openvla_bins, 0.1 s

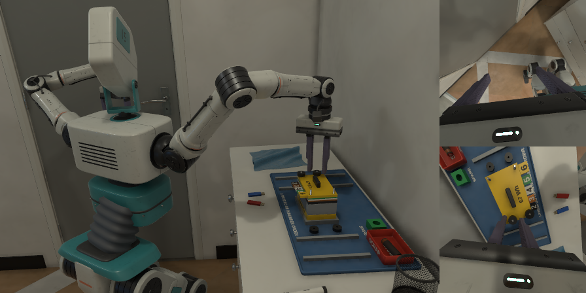R 309 68 1103, 6 93 36, -88 -12 47, 34. L -460 -110 1592, 6 93 37, 85 14 -50, 128. Base. Camera 610, -6 -93 -37

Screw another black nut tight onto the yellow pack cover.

128 123 119 125 90 112 68 128 128 128 128 128 128 255 128 128 128
